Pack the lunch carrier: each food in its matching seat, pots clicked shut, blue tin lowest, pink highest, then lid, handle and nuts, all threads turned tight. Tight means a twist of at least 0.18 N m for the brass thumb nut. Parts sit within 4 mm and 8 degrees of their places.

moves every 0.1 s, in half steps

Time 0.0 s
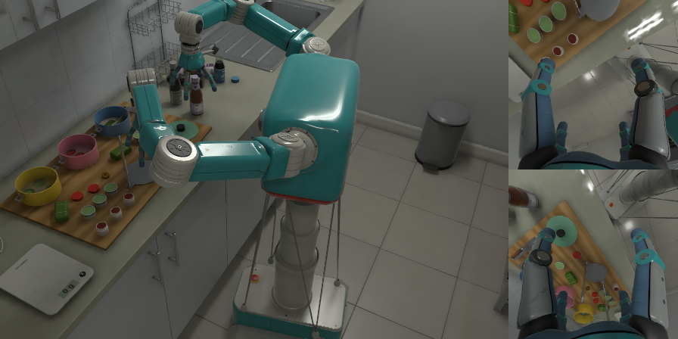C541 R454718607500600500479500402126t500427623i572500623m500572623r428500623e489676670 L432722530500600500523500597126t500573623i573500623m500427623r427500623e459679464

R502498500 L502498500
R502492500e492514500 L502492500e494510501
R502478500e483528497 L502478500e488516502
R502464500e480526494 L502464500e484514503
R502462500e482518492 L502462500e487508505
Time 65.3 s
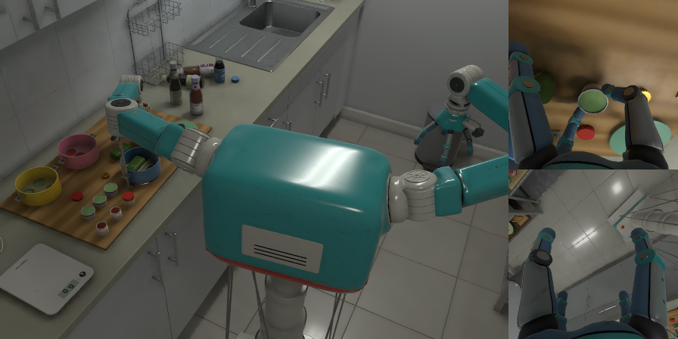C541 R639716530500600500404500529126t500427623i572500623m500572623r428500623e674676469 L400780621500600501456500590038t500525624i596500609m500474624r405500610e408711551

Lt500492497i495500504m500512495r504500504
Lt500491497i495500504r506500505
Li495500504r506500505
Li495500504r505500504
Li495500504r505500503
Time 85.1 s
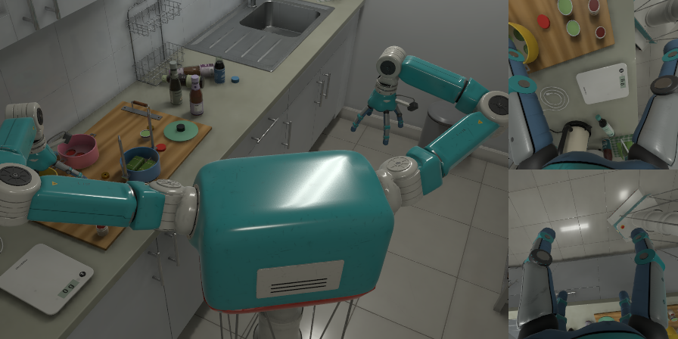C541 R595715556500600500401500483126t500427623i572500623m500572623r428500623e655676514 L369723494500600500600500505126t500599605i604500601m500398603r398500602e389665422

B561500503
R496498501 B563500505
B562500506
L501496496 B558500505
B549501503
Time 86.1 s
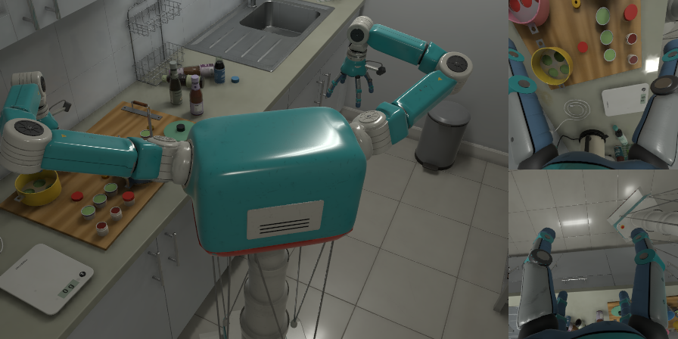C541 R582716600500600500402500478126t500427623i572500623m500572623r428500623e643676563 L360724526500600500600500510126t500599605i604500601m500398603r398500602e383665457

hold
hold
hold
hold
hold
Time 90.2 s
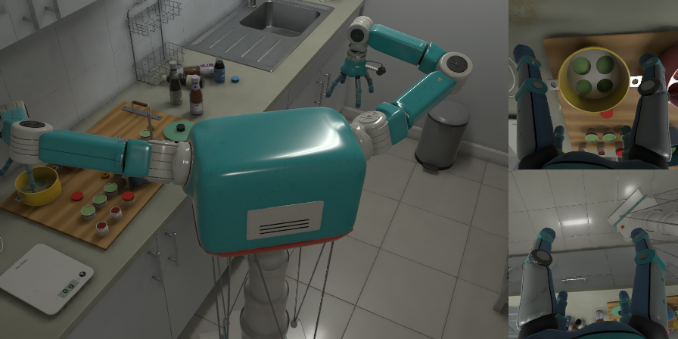C541 R582716599500600500402500478126t500427623i572500623m500572623r428500623e643676563 L331762548500600500466500594126t500581618i592500612m500420619r420500619e369688490

Li502500497
Li505500495
Lt500497501i511500490m500506502r504500502
Lt500499500i512500489m500501500r500500501
L500498500i501500498m500499500r499500500
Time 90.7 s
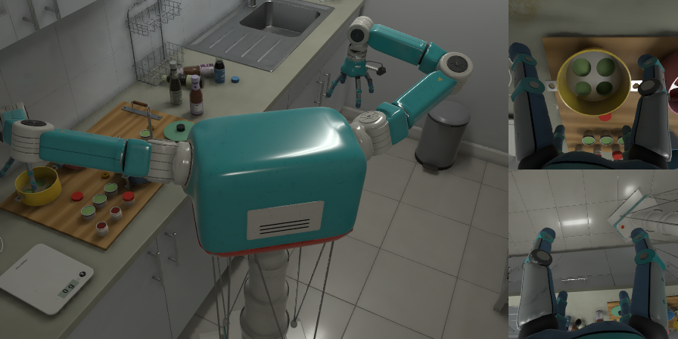C541 R582716599500600500402500478126t500427623i572500623m500572623r428500623e643676563 L331763548500600500464500593126t500579619i597500607m500422620r421500619e369688491

Lt500501500i494500504m500497499
Lt500501500i494500504
Li499500500
Li503500497
Li504500496
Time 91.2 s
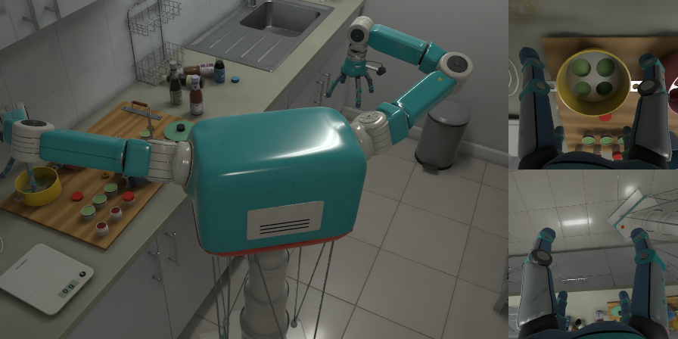C541 R582716599500600500402500478126t500427623i572500623m500572623r428500623e643676563 L331763549500600500464500593126t500581619i590500614m500420619r419500619e369688491

Li504500496
Lt500498501i512500489m500504502r505500502
Lt500497502i511500490m500506503r506500503
Lt500501500i506500495m500499500r499500500
Lt500501499i494500503r497500498
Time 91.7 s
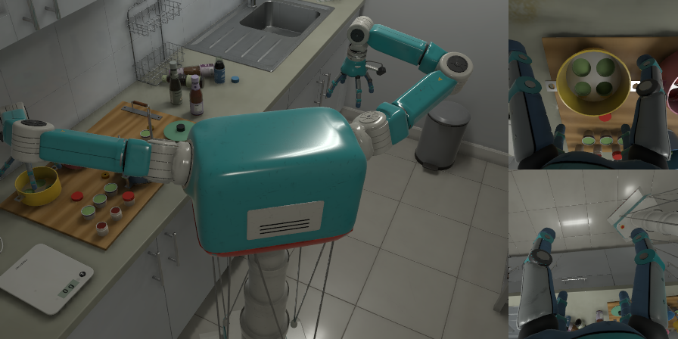C541 R582716599500600500402500478126t500427623i572500623m500572623r428500623e643676563 L331763549500600500465500593126t500579620i599500606m500423620r423500621e369688491

L500500498i492500505
L502516500500500502500i491500506m500499499
L502536500i489500507
L502544500t500499501i499500501m500504501r504500502
L500538498t500493503i494500503m500512504r512500505
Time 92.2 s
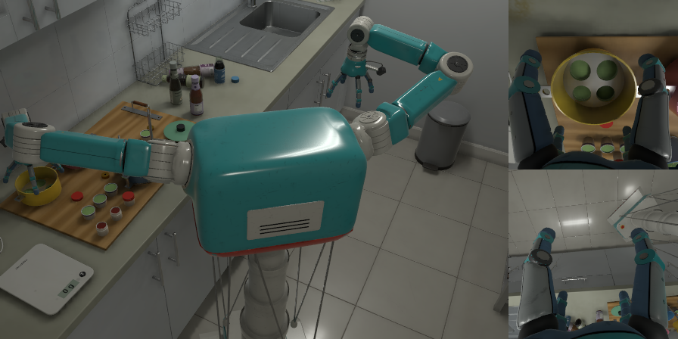C541 R582716599500600500402500478126t500427623i572500623m500572623r428500623e643676563 L331770549500600500464500593126t500580619i586500615m500421619r420500619e369690492

L500524498t500501499i498500501m500501500r501500500
L500510498t500495502i488500506m500508504r507500503
L500502500t500501500i498500502m500508502r507500502
Lt500499502i497500502r510500502
Lt500498502i498500502m500504501
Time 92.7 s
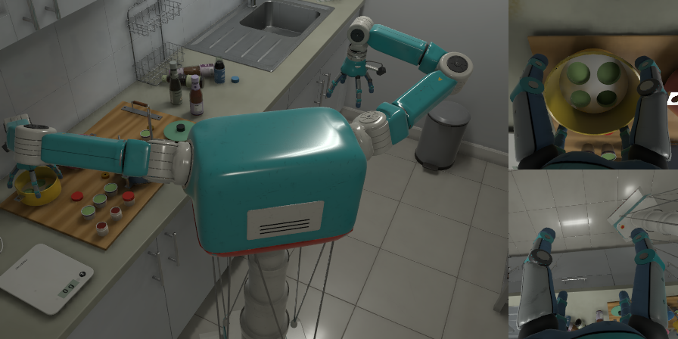C541 R582716599500600500402500478126t500427623i572500623m500572623r428500623e643676563 L331773549500600500464500593126t500576621i580500618m500431623r430500622e369692493

Lt500496502m500499500r501500500
Lt500494502i496500503r499500501
Lt500499500i495500503
Lt500501500i494500503
Li494500502
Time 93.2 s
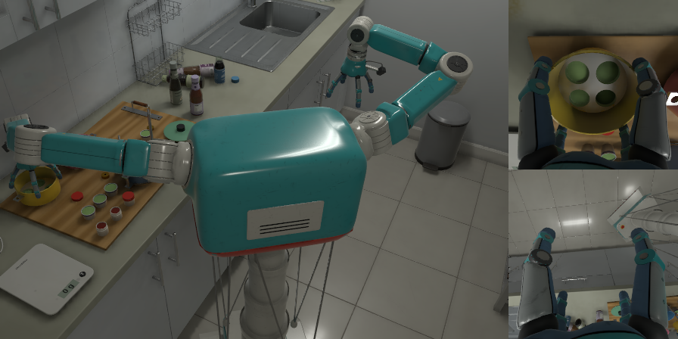C541 R582716599500600500402500478126t500427623i572500623m500572623r428500623e643676563 L331773549500600500464500593126t500574622i576500622m500430623r431500623e369692493

Lt500491503i489500503m500512503r511500502
Lt500482505i479500506m500523505r523500504
Lt500477505i469500506m500533504r533500503
Li469500506
Lm500532503
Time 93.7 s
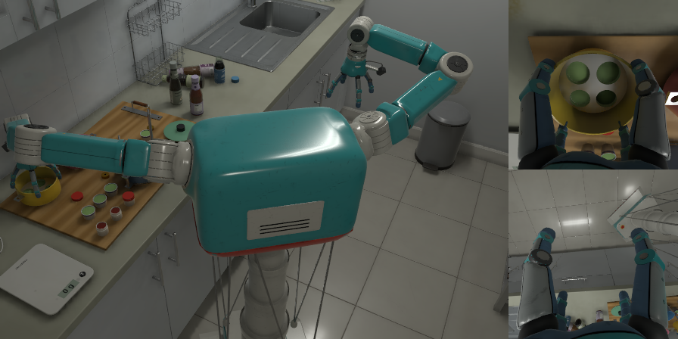C541 R582716599500600500402500478126t500427623i572500623m500572623r428500623e643676563 L331773549499600500464500593125t500571623i572500623m500432623r433500624e369692493

L500484498
L504466501
L523444512500500500500
L545430521500502500500
L568424531500504500500
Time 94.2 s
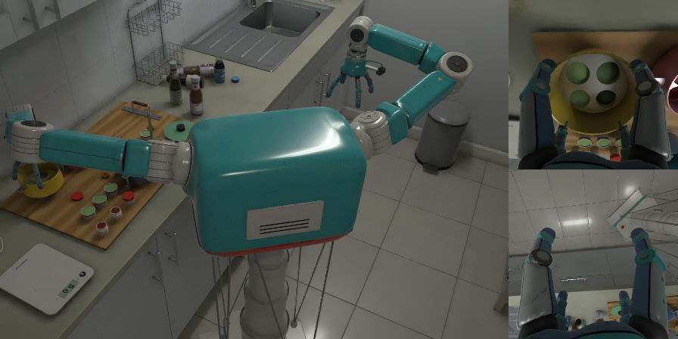C541 R582716599500600500402500478126t500427623i572500623m500572623r428500623e643676563 L334766550500600500465500594125t500571623i572500623m500432623r433500624e369687490

L582424538500504500500
L589426543500504500500
L591426544500506498500
L591428544
L593430544500504498500
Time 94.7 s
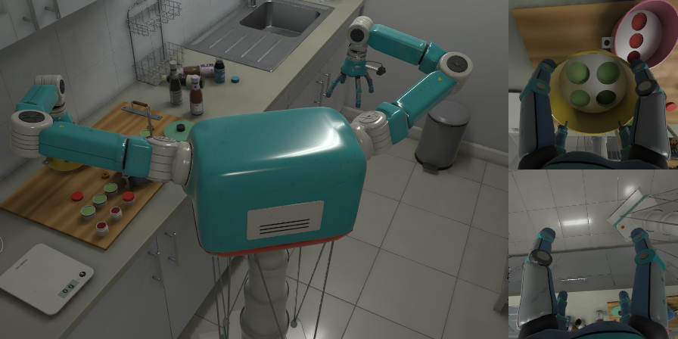C541 R582716599500600500402500478126t500427623i572500623m500572623r428500623e643676563 L359744562499600500469500595125t500571623i572500623m500432623r433500624e370681491

L593430544500506500500
L591428546502506500500
L591428546502506500500
L591430546500506498500i470499506m500531503r532499503e512486557
L589434545500506498500i470499506r532499503
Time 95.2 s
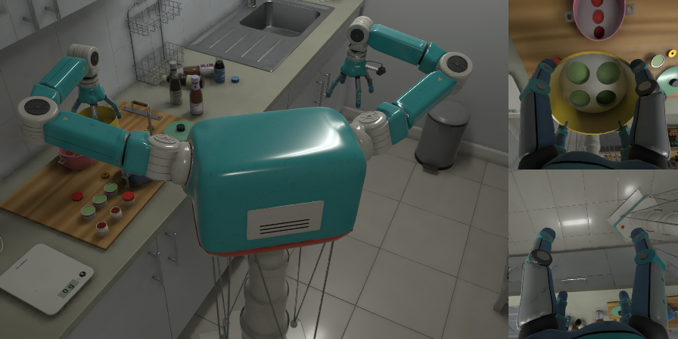C541 R582716599500600500402500478126t500427623i572500623m500572623r428500623e643676563 L384726574499600500474500597125t500571623i572500623m500432623r433500624e372679503

L588438539500506500500i470499506r532499503
L593452515500502500500i470498506m500532503r532498503
L600468489500494500500i470498505r532498502
L606484468500488498500i470498505m500531503r532498502
L605498457500486498500i470498505r532498502
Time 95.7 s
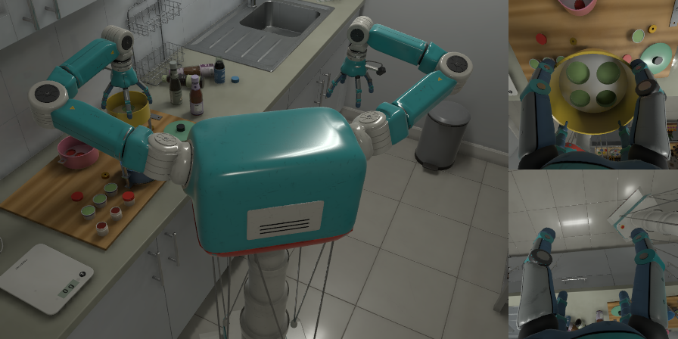C541 R582716599500600500402500478126t500427623i572500623m500572623r428500623e643676563 L409716576499600500472500596125t500571623i572500623m500432623r433500624e376676513

L587520459500486500500i471498505r531498503
L565538468500490500500i471498506r531498503
L539546482500494498500t500480504i471498506r532498503
L518540490i471498506r532498503
L505524495i470498506m501532503r532498503
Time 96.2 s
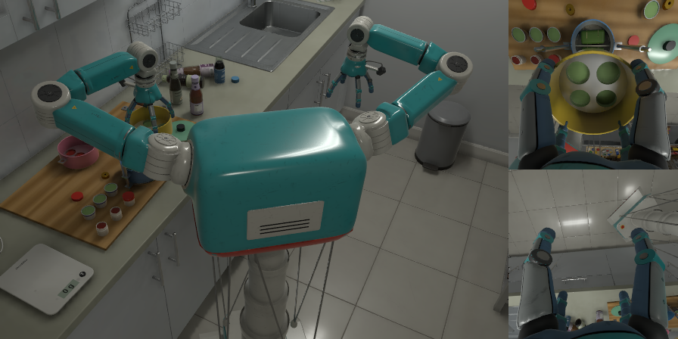C541 R582716599500600500402500478126t500427623i572500623m500572623r428500623e643676563 L425725569500600500465500594125t500571623i572500623m500432623r433500624e376678515

Li469498505r532498503
Li470498505m501531503r532498503
Li470498505m501531503r532498502
Li471497505m501532503r532497503
Li471497506m501532503r532497503
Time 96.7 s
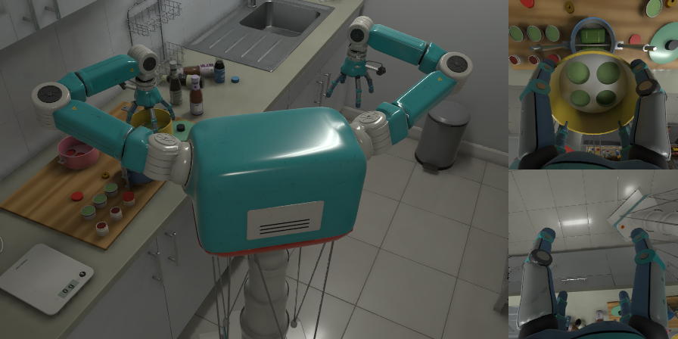C541 R582716599500600500402500478126t500427623i572500623m500572623r428500623e643676563 L425727569500600500465500594125t500571623i572500623m500432623r433500624e376679515

Li471497505m501531503r532497502
Li471497505m501531503r532497502
Li471497505m501531503r532497502
Li471497506m501532503r532497503
Li471497506m501532503r532497503
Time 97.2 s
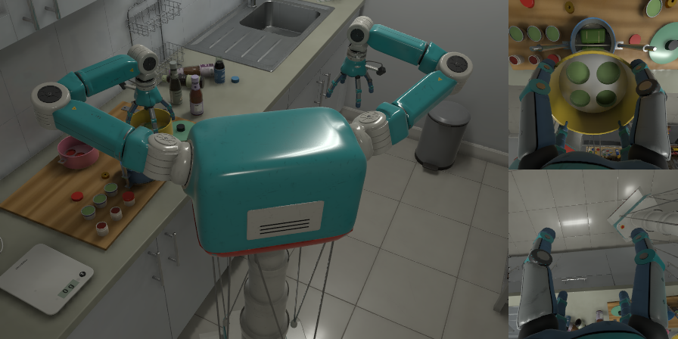C541 R582716599500600500402500478126t500427623i572500623m500572623r428500623e643676563 L425727569500600500465500594125t500571623i572500623m500432623r433500624e376679515

Li471497506m501531503r532497503
L498496500i469497505m501531503r532497502
L483496508i469497505m501531503r532497502
L464496514500498502500i470497505m501532503r532497502
L447496519i471496505m501532503r532497503
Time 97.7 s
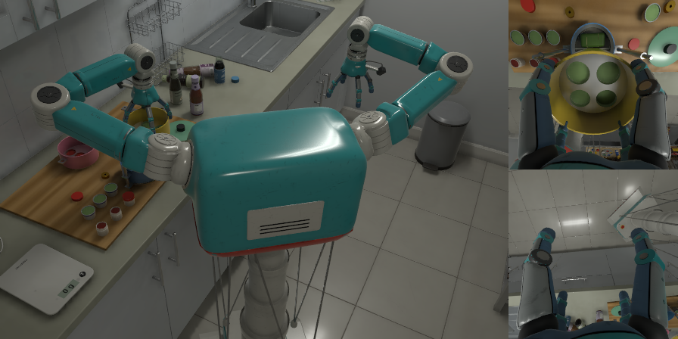C541 R582716599500600500402500478126t500427623i572500623m500572623r428500623e643676563 L421727570499600500464500593125t500571623i572500623m500432623r433500624e376679514

L441498523i471496505m501531503r532496502
L451506521i471496505m501531503r532496502e496500489
L464518514i471496505m501531503r532496502
L481526506502500502500i471496506m501532503r532496503
L494534501i471496506m501532503r532496503
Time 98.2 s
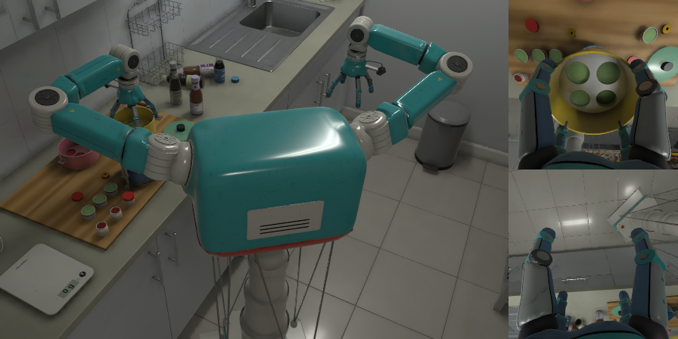C541 R582716599500600500402500478126t500427623i572500623m500572623r428500623e643676563 L410731575499600500464500593125t500571623i572500623m500432623r433500624e374680512

L500534498i471496505m501531503r532496502
L502530498i469496505m501531503r532496502
L502516498i469496505m501531503r532496502
Li471496505m501531503r533496503
Li471496505m501531503r533496503
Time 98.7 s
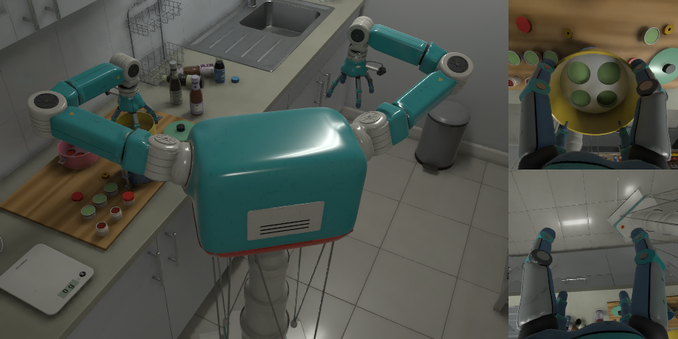C541 R582715599500600500402500478126t500427623i572500623m500572623r428500623e643676563 L410736575499600503464497593125t500571623i572500623m500432623r433500623e374682511

Li471496505m501531503r533496503
Li471496505m501531503r533496503
L498504498i471495505m501531503r533496503
L495500497i471495506m501531503r533496503
L499500494i471495505m501531503r533496503
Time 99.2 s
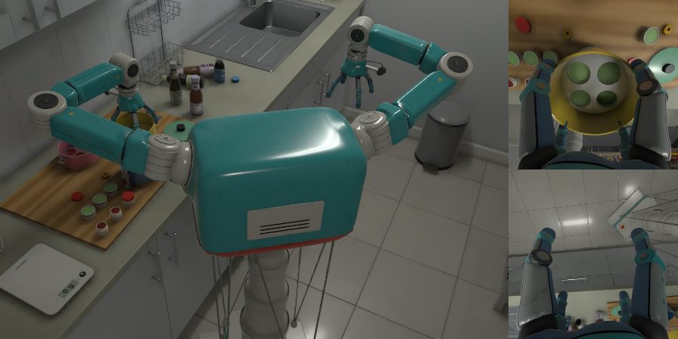C541 R582716599500600500402500478126t500427623i572500623m500572623r428500623e643676563 L409736575500600503464497593125t500571623i572500623m500432623r433500623e374682511

L501502494i471495505m501531503r533495503
L505502495i471495505m501531503r533495503
L505502497i471495505m501531503r533495503
L506502501t500481504i471495505m501531503r533495503
L505498503i471495506m501531503r533495503
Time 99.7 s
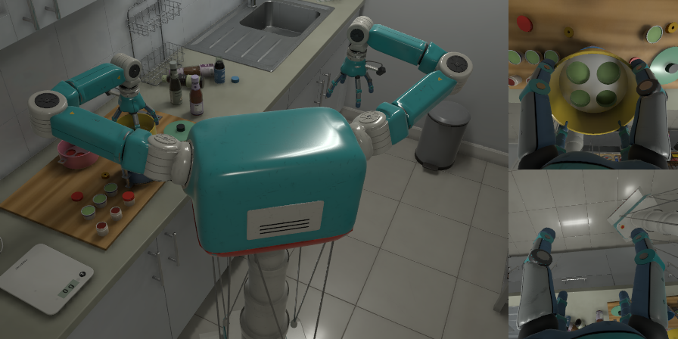C541 R582716599500600500402500478126t500427623i572500623m500572623r428500623e643676563 L410737575499600501464499593125t500571623i572500623m500432623r433500623e374682512

L501496504i471495506m501531503r533495503
L496494503i471495506m501530503r533495503
L496496501i469495505m501530503r533495502
L494496499i469495505m501531503r533495502
L495496495i470495505m502531503r533495502
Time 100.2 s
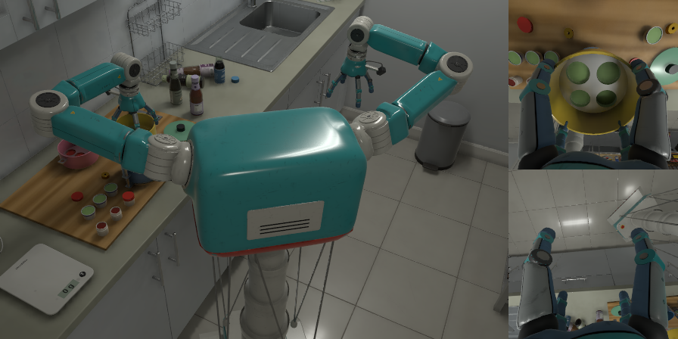C541 R582716599500600500402500478126t500427623i572500623m500572623r428500623e643676563 L409737576499600500464499593125t500571623i572500623m500432623r433500623e374682512

L497496495i471495505m502530503r533495503
L501498496i471495505m502530503r533495503
L504498497i471495505m502530503r533495503
L504500497i471495505m502530503r533495502
L502500498i471495505m502530503r533495502
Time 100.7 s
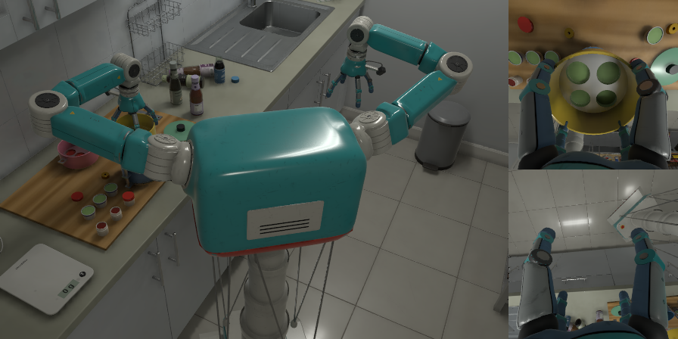C541 R582716599500600500402500478126t500427623i572500623m500572623r428500623e643676563 L409737575499600501464499593125t500571623i572500623m500432623r433500623e374682512

Li471495505m502530503r533495502
Li471495505m502530503r533495502
Li471495505m502530503r533495502
Li471495505m502530503r533495502
Li471495505m502530503r533495502
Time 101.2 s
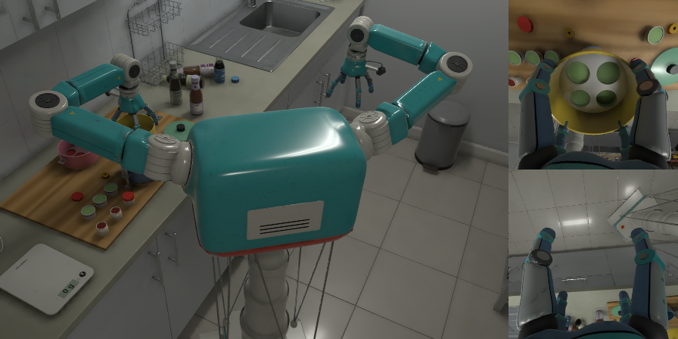C541 R582716599500600500402500478126t500427623i572500623m500572623r428500623e643676563 L409737575499600501464499593125t500571623i572500623m500432623r433500623e374683512

Li471495505m502530503r533495502
L502496500i471494505m502530503r533495502
Li471494505m502530503r533495502
Lt500482504i471494505m502530503r533495502
Li471494505m502530503r533494502
Li471494505m502530503r533494502
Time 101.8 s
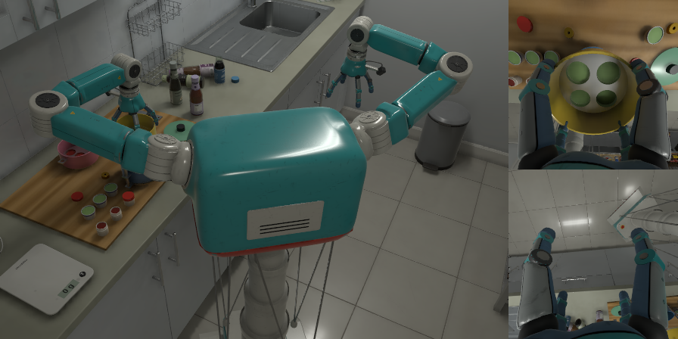C541 R582716599500600500402500478126t500427623i572500623m500572623r428500623e643676563 L410737575499600501464499593125t500571623i572500623m500432623r433500623e374683512

Li471494505m502531503r533494502
L502504498i471494505m502531503r533494502
L502522498i471494505m502530503r533494502
L500544498i471494505m502530503r533494502
L500564498i471494505m502530503r534494502
L502568498i471494505m502531503r534494502
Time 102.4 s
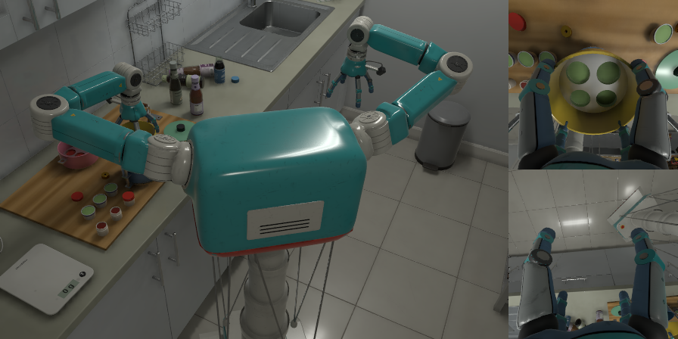C541 R582716599500600500402500478126t500427623i572500623m500572623r428500623e643676563 L410746575499600501464499593125t500571623i572500623m500432623r433500623e374686513

L502558498i471494505m502531503r534494502
L500542498i471494505m502530503r533494502
L500526498i471494505m502530503r534494502
L500516498t500491503i485497504m501515503r517497503
Lt500501500i500500501m500500501r500500501
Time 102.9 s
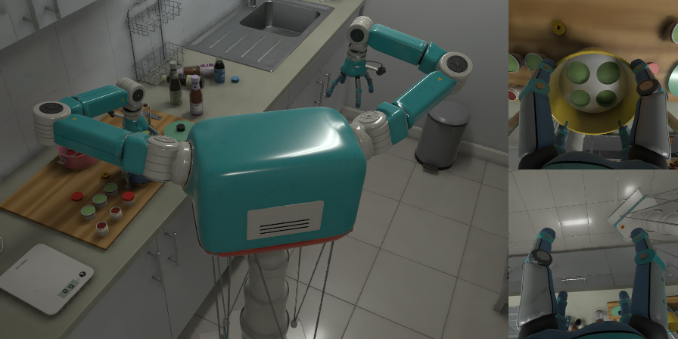C541 R582716599500600500402500478126t500427623i572500623m500572623r428500623e643676563 L410758575499600501464499593126t500571623i572500623m500432623r433500623e373691514

L502500498t500501500i501500500m500499500r499500500
Lt500502500i502500500m500498501r498500501
Lt500503499i502500499m500497500r497500500
Lt500507496i506500496m500492496r491500496
Lt500507495i507500495m500491495r490500495
Lt500504497i505500497m500493496r492500496
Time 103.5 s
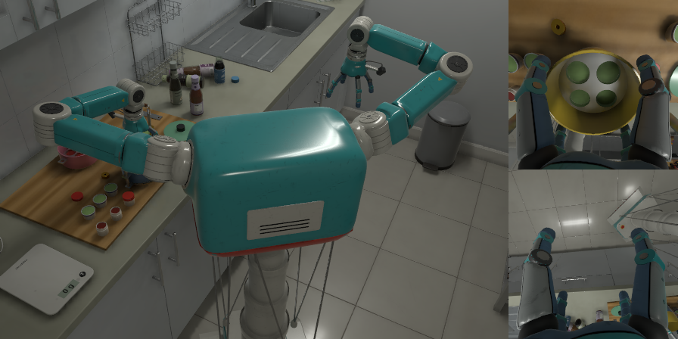C541 R582716599500600500402500478126t500427623i572500623m500572623r428500623e643676563 L410758575499600501464499593126t500580619i579500619m500423621r424500621e373691514

L500490498i502500499
L500474498
L500452498
L497430495e502464491
L490416484
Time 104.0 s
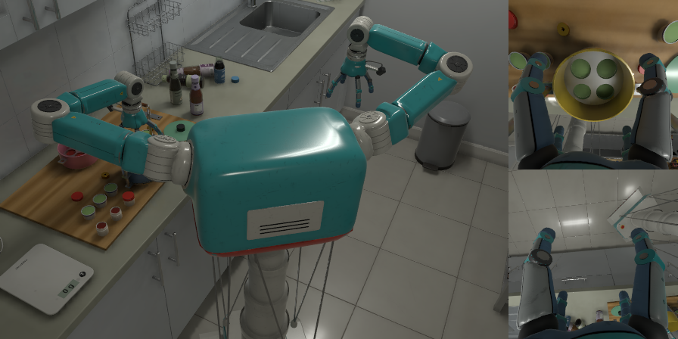C541 R582716599500600500402500478126t500427623i572500623m500572623r428500623e643676563 L409749575499600501464499593126t500581618i581500618m500420619r420500619e373687512

L479408468
L471408457500500498500
L470410455
L475424460
L482444471
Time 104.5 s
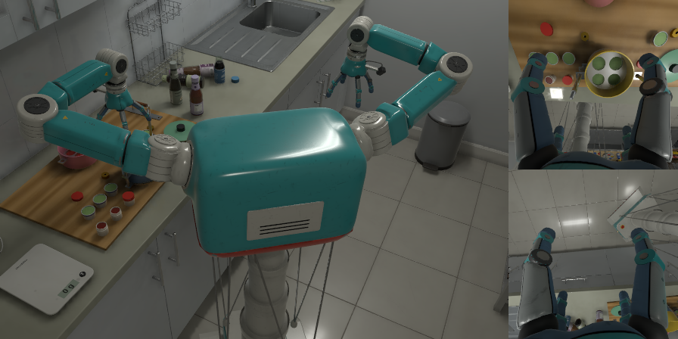C541 R582716599500600500402500478126t500427623i572500623m500572623r428500623e643677563 L403726565500600501464499593126t500581618i581500618m500420619r420500619e372677499

L488466484
hold
L500496498
hold
hold
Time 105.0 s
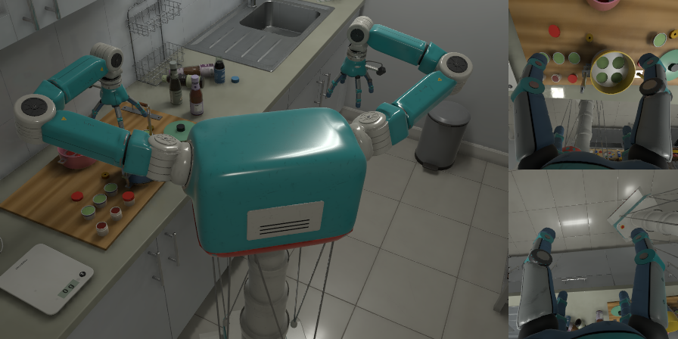C541 R582716599500600500402500478126t500427623i572500623m500572623r428500623e643677563 L401722563500600500464499593126t500581618i581500618m500420619r420500619e372676497

Lr499500499
Lt500498502i504500498m500502501r495500497
Lt500495504i507500496m500504503r490500494
Lt500493504i511500493m500507504r490500494
Lt500494503i512500492r489500492
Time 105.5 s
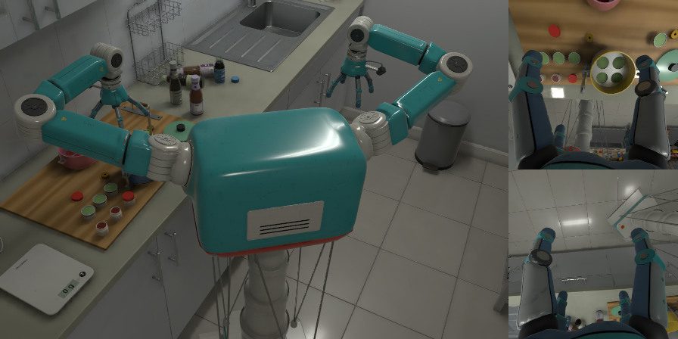C541 R582716599500600500402500478126t500427623i572500623m500572623r428500623e643677563 L401722563499600500464499593126t500576621i587500615m500423621r412500614e372676497

Lr492500494
Lr495500496
Li501500499
hold
L494502491500492500500t500492500m500508500
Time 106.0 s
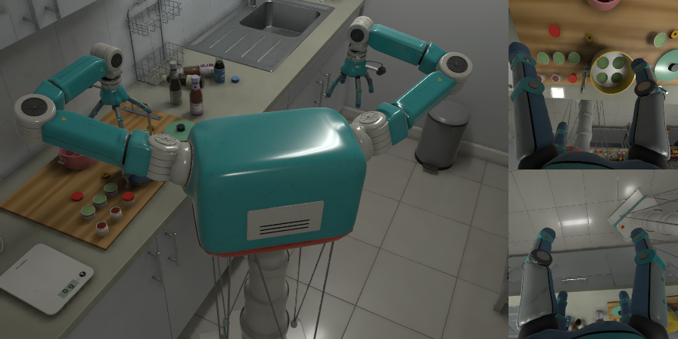C541 R582716599500600500402500478126t500427623i572500623m500572623r428500623e643677563 L401723563499600500464499593126t500573623i596500609m500427623r404500609e372676497

L485512479500476500500t500488500m500513500
L472528463500454500500t500488500m500512500
L461546451500432500500t500491500m500511500
L455560444500418500500t500493500m500512500
L457576444500412500500t500495500m500512500
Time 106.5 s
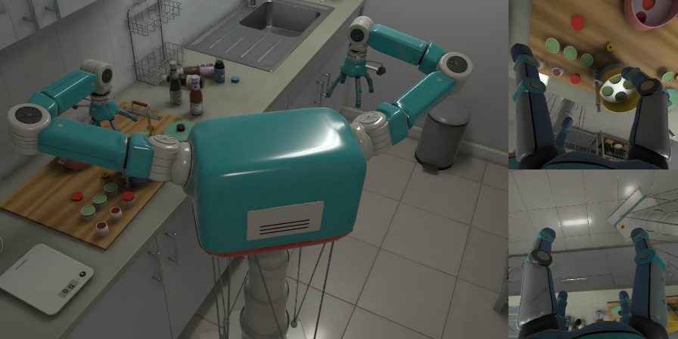C541 R582716599500600500402500478126t500427623i572500623m500572623r428500623e643677563 L393732553500600500425500566099t500557623i594500610m500444623r404500608e372675484

L462588447500416500500t500495500m500512500
L468596445500424500500t500494500m500512500
L472600447500432500500t500493500m500512500
L475598450500440502500t500492500m500511500
L479588459500452502500t500492500m500505500
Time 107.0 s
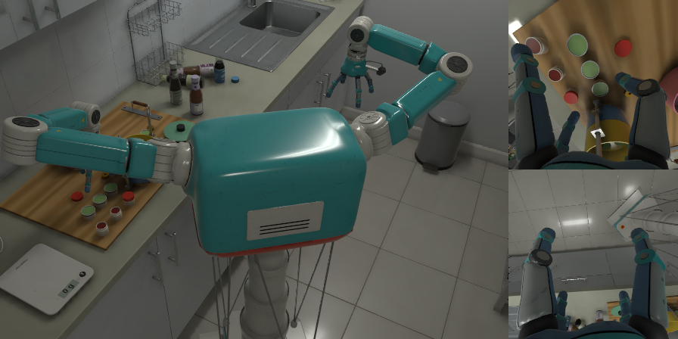C541 R582716599500600500402500478126t500427623i572500623m500572623r428500623e643677563 L385759540500600500400500504072t500547623i594500610m500462623r404500608e373675475

L486566474502470500500t500492500m500504500
L493538487502484500500t500489500
L499514494t500497499m500508498r501500501
Lt500498500m500501500r499500500
Lt500496499m500504499
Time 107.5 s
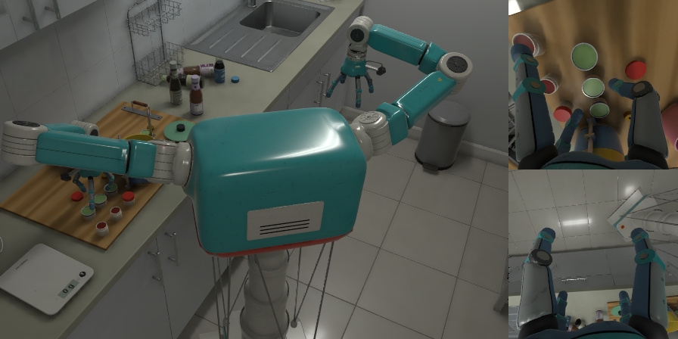C541 R582716599500600500402500478126t500427623i572500623m500572623r428500623e643677563 L383769536500600500401500488056t500537623i594500610m500468623r404500609e373677475

L500498500t500489498i499500500m500511497r504500503
Lt500499500i502500498m500500501r501500500
Lt500501501i503500497m500495501r498500498
Li502500498r498500498
Li502500498
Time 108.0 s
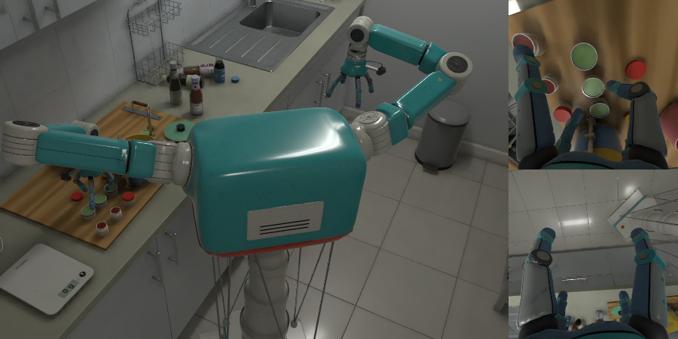C541 R582716599500600500402500478126t500427623i572500623m500572623r428500623e643677563 L383769536500600500401500488052t500534623i593500611m500468623r407500611e373677475

Lr498500498
Li502500498r496500496
hold
Li502500498
L502504500
